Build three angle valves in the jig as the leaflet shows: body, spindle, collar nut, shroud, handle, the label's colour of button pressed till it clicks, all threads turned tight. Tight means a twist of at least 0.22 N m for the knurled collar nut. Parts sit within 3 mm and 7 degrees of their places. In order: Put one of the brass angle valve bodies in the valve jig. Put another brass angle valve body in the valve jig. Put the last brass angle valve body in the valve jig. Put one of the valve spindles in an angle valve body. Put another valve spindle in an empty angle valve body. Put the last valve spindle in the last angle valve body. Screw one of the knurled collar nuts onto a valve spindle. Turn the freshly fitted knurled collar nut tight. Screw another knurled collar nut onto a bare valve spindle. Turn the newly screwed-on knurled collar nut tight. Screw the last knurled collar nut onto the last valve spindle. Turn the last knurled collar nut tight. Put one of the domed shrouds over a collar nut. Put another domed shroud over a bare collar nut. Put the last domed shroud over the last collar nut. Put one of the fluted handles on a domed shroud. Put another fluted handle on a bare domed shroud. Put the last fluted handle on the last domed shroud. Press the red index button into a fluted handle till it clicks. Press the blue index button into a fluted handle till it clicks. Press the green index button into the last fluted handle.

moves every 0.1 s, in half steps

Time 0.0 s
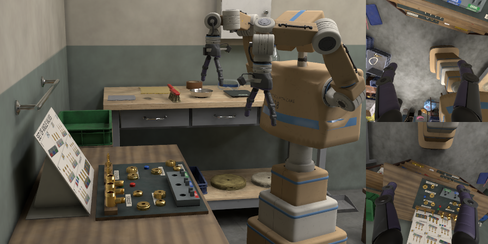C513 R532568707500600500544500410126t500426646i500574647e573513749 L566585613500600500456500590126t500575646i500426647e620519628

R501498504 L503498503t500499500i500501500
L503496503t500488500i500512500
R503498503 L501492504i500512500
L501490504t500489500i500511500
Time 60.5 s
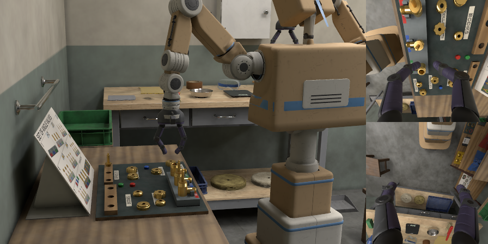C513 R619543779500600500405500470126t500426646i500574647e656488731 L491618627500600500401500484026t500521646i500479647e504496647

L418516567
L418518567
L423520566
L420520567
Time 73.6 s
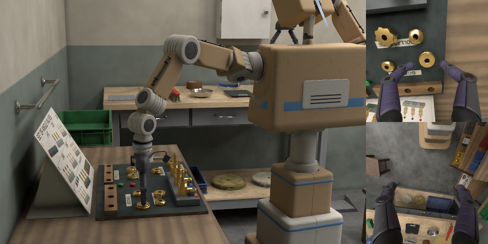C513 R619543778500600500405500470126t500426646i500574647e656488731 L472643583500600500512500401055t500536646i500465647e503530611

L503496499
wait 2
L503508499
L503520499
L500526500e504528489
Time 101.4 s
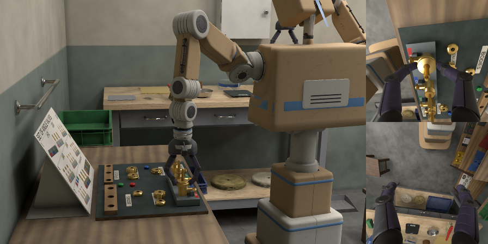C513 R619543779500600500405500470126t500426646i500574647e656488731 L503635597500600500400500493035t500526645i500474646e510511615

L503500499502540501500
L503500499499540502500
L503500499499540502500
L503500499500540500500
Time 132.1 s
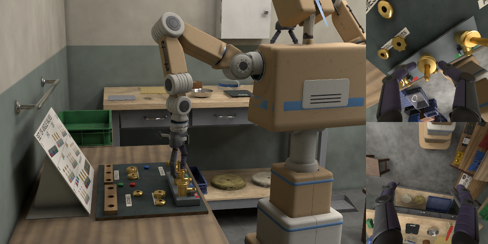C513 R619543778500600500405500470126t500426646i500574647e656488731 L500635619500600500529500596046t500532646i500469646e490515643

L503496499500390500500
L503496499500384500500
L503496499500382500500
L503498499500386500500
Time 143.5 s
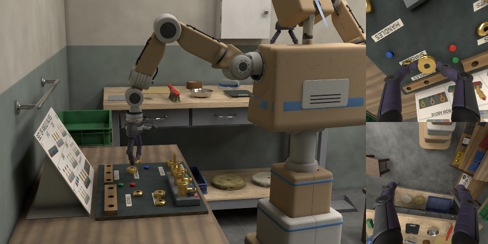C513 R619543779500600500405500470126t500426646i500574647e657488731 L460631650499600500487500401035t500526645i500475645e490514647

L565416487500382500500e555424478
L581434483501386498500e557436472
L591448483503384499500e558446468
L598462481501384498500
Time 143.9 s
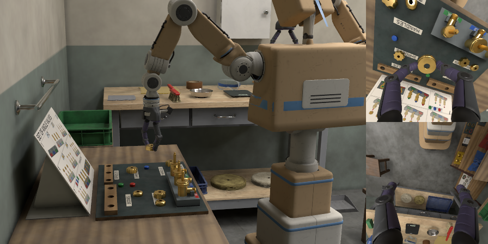C513 R619543778500600500405500470126t500426646i500574647e656488731 L477619646499600500566501425035t500526645i500475645e503499641

L602476482501386498500
L595498484501394498500
L579514487501406498500
L551524491501428498500
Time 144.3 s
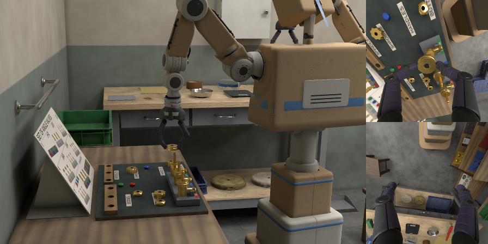C513 R619543778500600500405500470126t500426646i500574647e656488731 L495620643500600500599500488035t500526645i500475645e510495635

L520524496501454498500
L505518497500474500500
L503508499500486500500
L504502499
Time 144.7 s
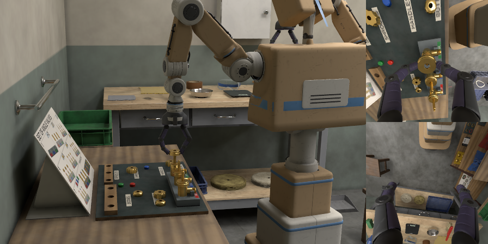C513 R619543779500600500405500470126t500426646i500574647e656488731 L496623643500600500600500507035t500526645i500475645e507498634

hold
hold
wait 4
L503498499
L501502498
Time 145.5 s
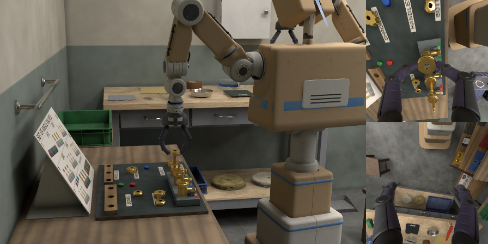C513 R619543778500600500405500470126t500426646i500574647e656488731 L496624643500600500600500506035t500526645i500475645e507499634

L501506498
L503508499
L503508499
L503508499
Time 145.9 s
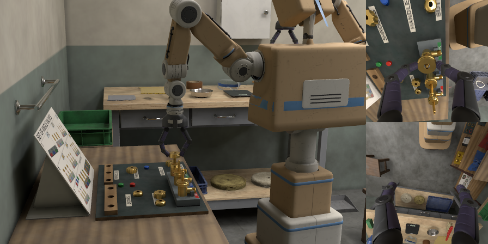C513 R619543778500600500405500470126t500426646i500574647e656488731 L496626643500600500600500506035t500526645i500475645e505501633

L503508499
L503508499
L503506499
L503506499
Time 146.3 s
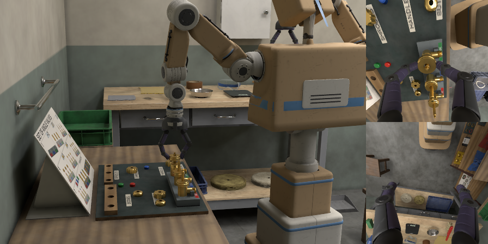C513 R619543778500600500405500470126t500426646i500574647e656488731 L496628643500600500600500506035t500526645i500475645e503503633

L503508499
L503508499
L503508499
L503508499
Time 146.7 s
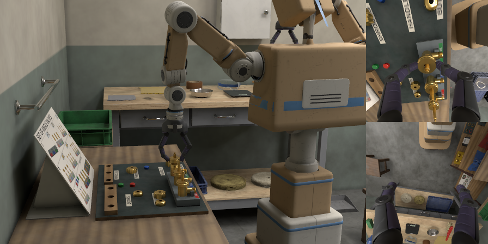C513 R619543778500600500405500470126t500426646i500574647e656488731 L496630643500600500600500506035t500526645i500475645e501505633

L503508499
L503506499
L503506499
L503508499
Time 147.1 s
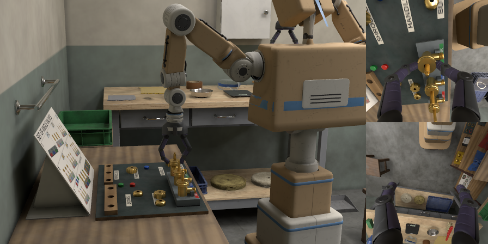C513 R619543778500600500405500470126t500426646i500574647e656488731 L496633643500600500600500506035t500526645i500475645e500507632

L503506499
hold
hold
L503498499500522500500
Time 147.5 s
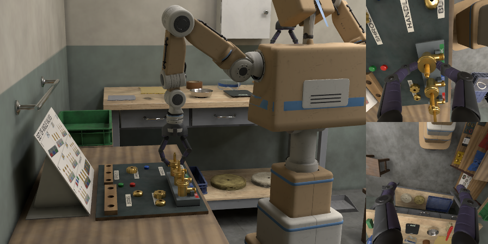C513 R619543779500600500405500470126t500426646i500574647e656488731 L496634643500600500600500506035t500526645i500475645e499508632

L503498499500550500500
L503498499500580500500
L503498499500600500500
L503498499500612500500
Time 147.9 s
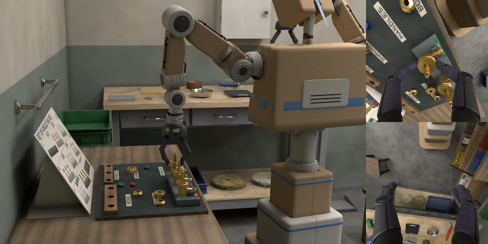C513 R619543778500600500405500470126t500426646i500574647e656488731 L496634643500600500589500455035t500526645i500475645e499508633

L503498499500612500500
L503498499500612500500
L503498499500614500500
L503498499500614500500
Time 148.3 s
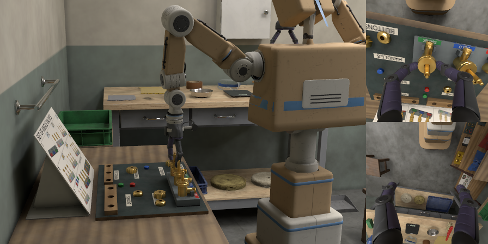C513 R619543778500600500405500470126t500426646i500574647e656488731 L496634643500600500527500404035t500526645i500475645e499508633

L503498499500612500500
L503500497499614502500
L503500497499614502500
L503498499500614500500
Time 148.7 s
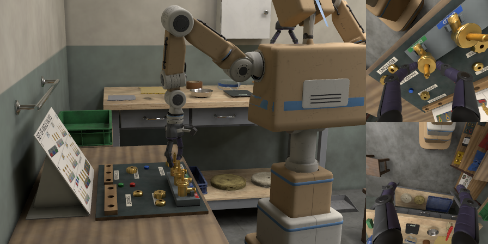C513 R619543779500600500405500470126t500426646i500574647e656488731 L496634643499600500448500415034t500526645i500475645e498508633

L503498499500614500500
L503498497500614500500
L503498497500612500500
L503498499500616500500
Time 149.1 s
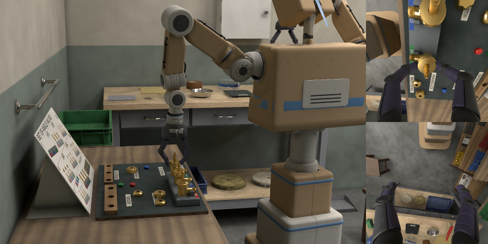C513 R619543778500600500405500470126t500426646i500574647e656488731 L496634643500600500402500480034t500526645i500475645e498508634

L503500499499616502500
L503498497499614502500
L503498497500614500500
L503500499500612500500
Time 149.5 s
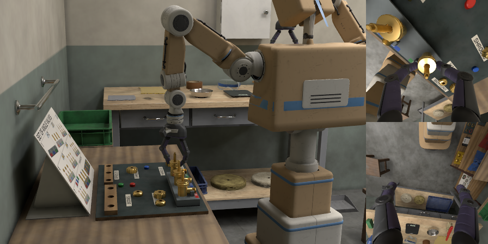C513 R619543779500600500405500470126t500426646i500574647e656488731 L496634643500600500419500559034t500526645i500475645e498508634

L503498499500616500500
L503498497499614502500
L503500497499614502500
L503498499500612500500
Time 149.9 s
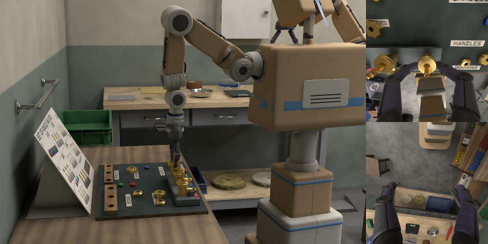C513 R619543779500600500405500470126t500426646i500574647e656488731 L496634643500600500489500599034t500526645i500475645e498508635

L503498499500616500500
L503498499500614500500
L503500499500610500500t500480493i500530488
L503500499500590500500t500493498i500511497
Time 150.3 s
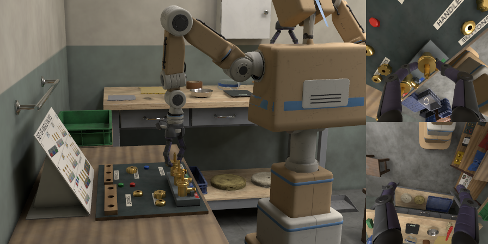C513 R619543778500600500405500470126t500426646i500574647e656488731 L496634643500600500566500575035t500526645i500475645e498508635

L503498499500566500500t500501500i500499500
L503498499500536500500t500503500i500497500
Lt500503500
hold
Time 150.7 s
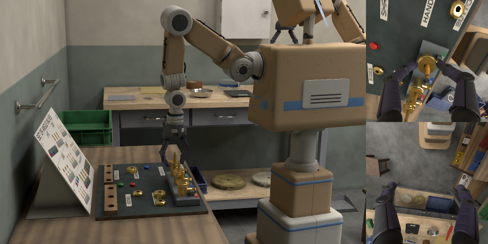C513 R619543778500600500405500470126t500426646i500574647e656488731 L496634643500600500586500552041t500529645i500472646e498508635

L503498499
L503498499500496500500i500498500
L503498499500478500500t500501501i500498501
L503496499500452500500t500502501i500498501
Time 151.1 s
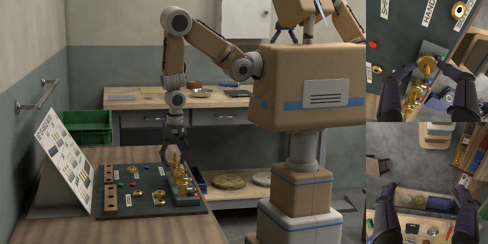C513 R619543778500600500405500470126t500426646i500574647e656488731 L496634643500600500582500557043t500530645i500470646e497508635

L503496499502422501500
L503498499502400501500i500499500
L503498499500390500500
L503498499500386500500
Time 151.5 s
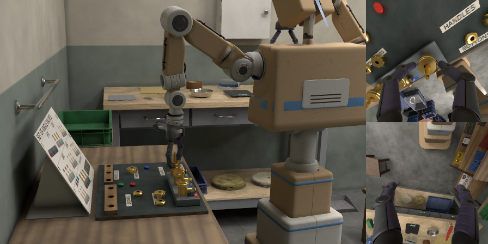C513 R619543778500600500405500470126t500426646i500574647e656488731 L496634643500600500529500596046t500532646i500469646e498508635

L503496499500386500500
L503496499500388500500
L502496501500388500500
L502498501500386500500
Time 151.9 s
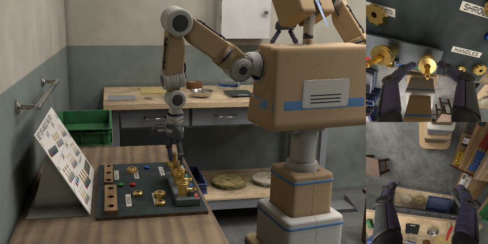C513 R619543778500600500405500470126t500426646i500574647e656488731 L496634643500600500449500586047t500532646i500469646e498508635

L503498499500386500500
L503498499500386500500
L503496499500386500500
L503496499500386500500
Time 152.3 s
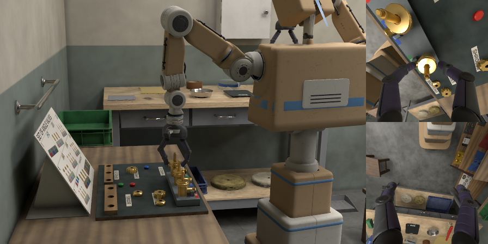C513 R619543778500600500405500470126t500426646i500574647e656488731 L496634643500600500402500520047t500532646i500469646e498508634

L503498499500386500500
L503498499500386500500
L503498499500388500500
L503496499500388500500
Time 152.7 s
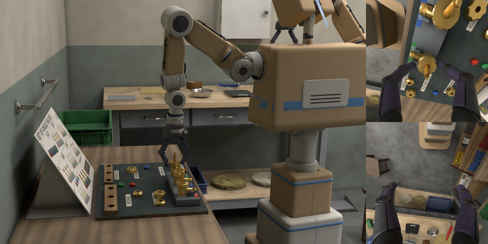C513 R619543778500600500405500470126t500426646i500574647e656488731 L496634643500600500419500441047t500532646i500469646e498508634

L503496499500386500500
L503498499500388500500
L503498499500386500500
L503498499500386500500
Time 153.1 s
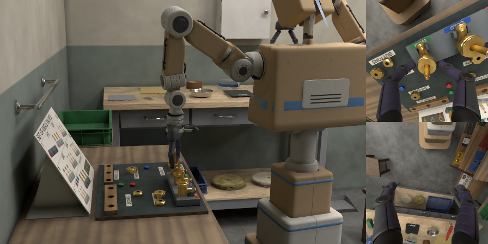C513 R619543778500600500405500470126t500426646i500574647e656488731 L496634643500600500488500401047t500532646i500469646e498508633

L503496499500386500500
L503496499502388501500
L503496499502386501500
L503498499500386500500
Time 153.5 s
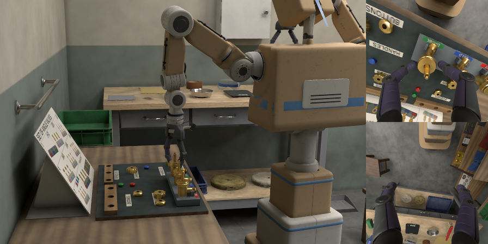C513 R619543778500600500405500470126t500426646i500574647e656488731 L496634643500600500566500425047t500532646i500469646e498508633

L503498499500388500500
L503498499500392500500t500495500i500504500
L503496499500408500500
L503496499500434500500t500495500i500504500
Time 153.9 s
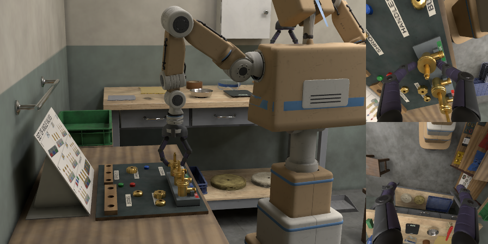C513 R619543779500600500405500470126t500426646i500574647e656488731 L496634643500600500600500491041t500528646i500471646e498508633

L503498499500464500500t500499500i500501500
Lt500489497i500515496
Lt500480493i500530489
Lt500475490i500535485
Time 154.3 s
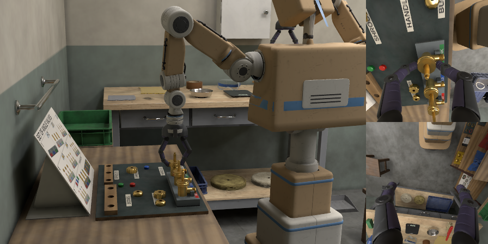C513 R619543778500600500405500470126t500426646i500574647e656488731 L496634643500600500600500508036t500526646i500474646e498509633

L503496499501504503500t500479492i500530488
L503496499501524503500t500480493i500528489
L501496498500548500500t500482494i500526491
L501496498500578500500t500483495i500525492
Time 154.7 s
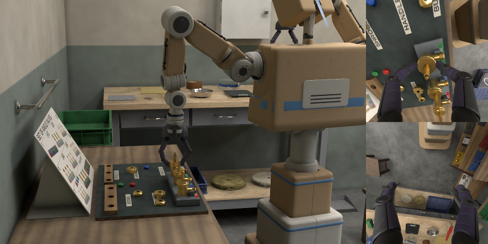C513 R619543778500600500405500470126t500426646i500574647e656488731 L496634643500600500600500491035t500526645i500474646e498509632

L503496499500602500500i500524492
L503496499500610500500t500484495i500523493
L502496501500614500500t500485495i500521493
L502496501500616500500t500486496i500520494
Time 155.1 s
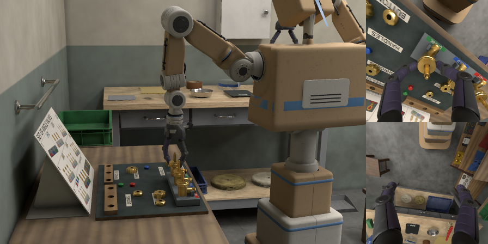C513 R619543778500600500405500470126t500426646i500574647e656488731 L496634643500600500565500424036t500526646i500474646e498508633

L503496499499616502500t500487496i500519494
L503498499499614502500
L503496499500616500500i500518494
L503496499500614500500i500518495
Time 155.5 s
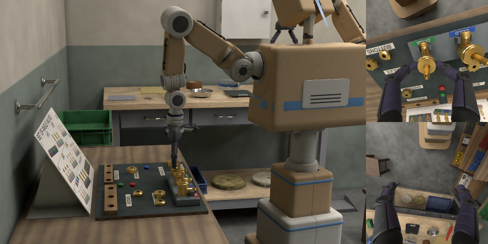C513 R619543779500600500405500470126t500426646i500574647e656488731 L496634643500600500487500401036t500526646i500474646e498508633

L503498499500614500500t500488497
L503496497500614500500
L503496497500616500500
L503498497499612502500
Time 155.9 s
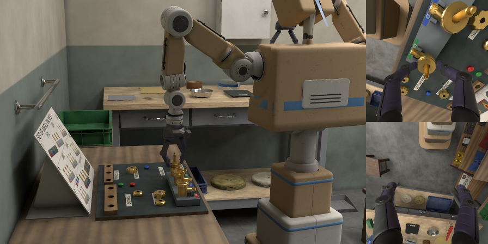C513 R619543779500600500405500470126t500426646i500574647e656488731 L496634643500600501417500443036t500526646i500473646e498508634

L505498497499612502500t500489497i500517495
L505496497500616500500i500516496
L503496497498614499500t500490497i500515496
L503498499500616500500i500514496
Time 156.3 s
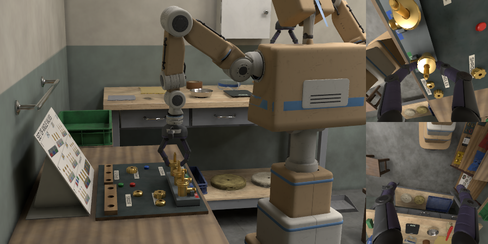C513 R619543778500600500405500470126t500426646i500574647e657488731 L496634643500600500403500523036t500526646i500473647e498508635

L503498499500612500500
L503498497500616500500t500491497i500513496
L503498497499614502500
L503498497499616502500
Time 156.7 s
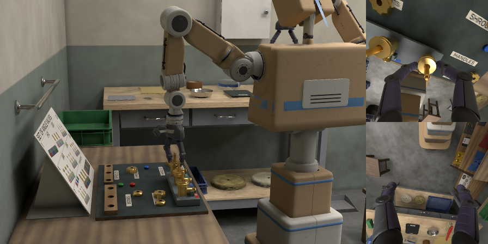C513 R619543779500600500405500470126t500426646i500574647e657488731 L496635643500600500451500587036t500527646i500474646e497508635

L503496499500614500500t500487496i500516495
L503496499500614500500t500485495i500518494
L501496498500616500500t500484496i500520494
L503496497500616500500
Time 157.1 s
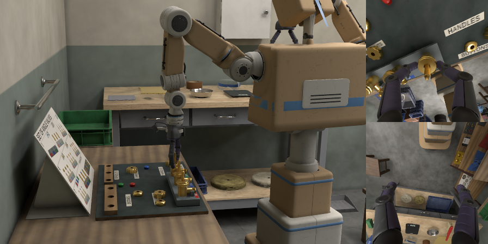C513 R619543778500600500405500470126t500426646i500574647e656488731 L496635643500600500532500595036t500526646i500474646e497508636

L503496497500608500500t500488497i500515496
L503498499500590500500t500496499i500505499
L501498498500568500500t500501500i500499500
L501498498500538500500t500504500i500497500
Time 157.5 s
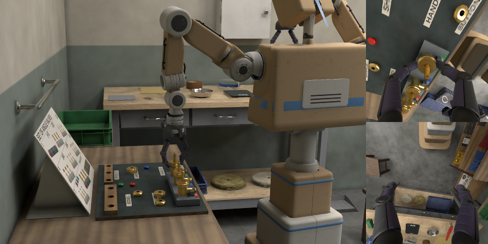C513 R619543779500600500405500470126t500426646i500574647e656488731 L496635643500600500583500556038t500527646i500473646e497508636

Lt500504500i500497500
hold
L503496499i500498500
L504496499500496500500
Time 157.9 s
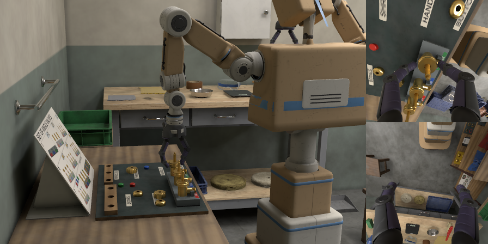C513 R619543778500600500405500470126t500426646i500574647e656488731 L496635643500600500586500551045t500531646i500470647e497508636

L504496499500478500500
L503498499502452501500t500501500i500499500
L503498499502422501500
L503498499500398500500
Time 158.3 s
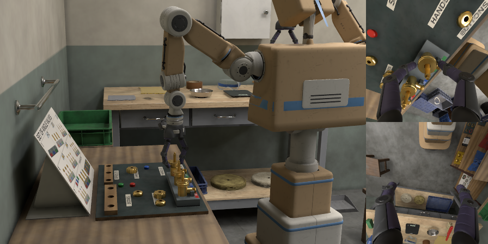C513 R619543779500600500405500470126t500426646i500574647e656488731 L496635643500600500565500576046t500532646i500469647e497508635

L503496499500388500500
L503496499500388500500
L503496499500386500500
L503498499500384500500
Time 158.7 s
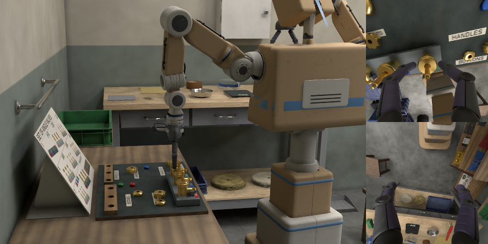C513 R619543779500600500405500470126t500426646i500574647e656488731 L496634643500600500489500599047t500532646i500469647e498508635

L503498499500386500500
L503498499500386500500
L503496499500386500500
L503496499500388500500
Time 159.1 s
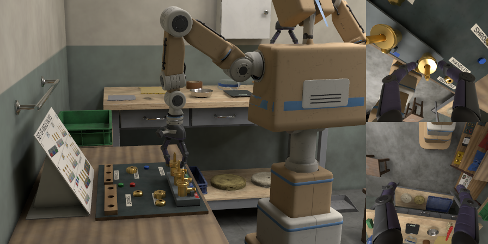C513 R619543778500600500405500470126t500426646i500574647e656488731 L496635643500600500418500558047t500532646i500469647e498508634

L502496501500388500500
L502498501500384500500
L503498499500388500500
L503498499500388500500
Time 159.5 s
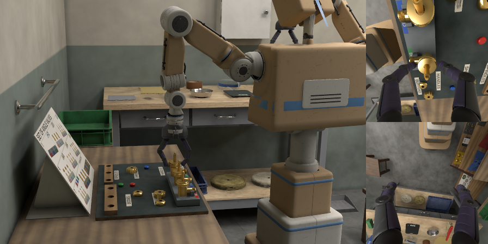C513 R619543779500600500405500470126t500426646i500574647e656488731 L496635643500600500402500479047t500532646i500469647e498508634

L503496499500386500500
L503496499500384500500
L503496499500386500500
L503498499500388500500
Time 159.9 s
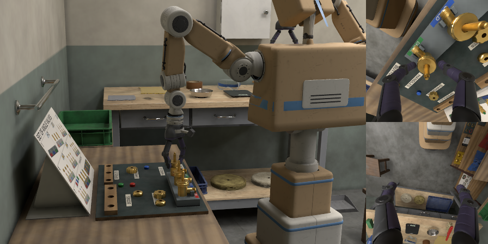C513 R619543778500600500405500470126t500426646i500574647e656488731 L496634643500600500449500414047t500532646i500469647e498508634

L503498499500384500500
L503498499500386500500
L503496499502388501500
L503496499502386501500
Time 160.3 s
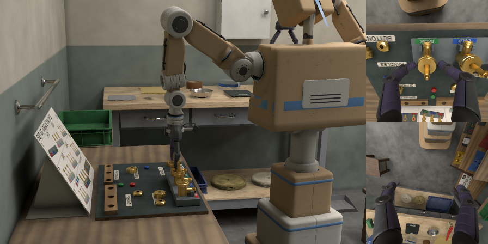C513 R619543779500600500405500470126t500426646i500574647e656488731 L496634643500600500529500404047t500532646i500469647e498508633

L503498499500386500500
L503498499500386500500
L503498499500384500500
L503496499500390500500t500495500i500505500
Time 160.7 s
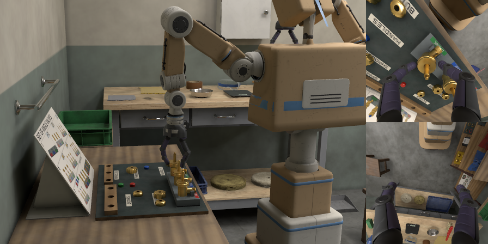C513 R619543779500600500405500470126t500426646i500574647e656488731 L496635643500600500590500457047t500532646i500469647e498509633

L503496499500408500500
L503496499500432500500t500495500i500505500
L503498499502462501500t500496499i500505499
Lt500489497i500517495
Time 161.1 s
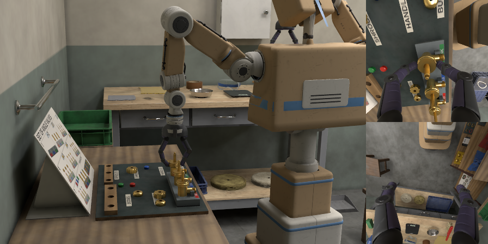C513 R619543779500600500405500470126t500426646i500574647e656488731 L496634643500600500600500507039t500528646i500472647e498509633

Lt500481493i500528489
Lt500481493i500529489
L503496499500504500500t500482494i500527491
L503496499499524502500i500526491
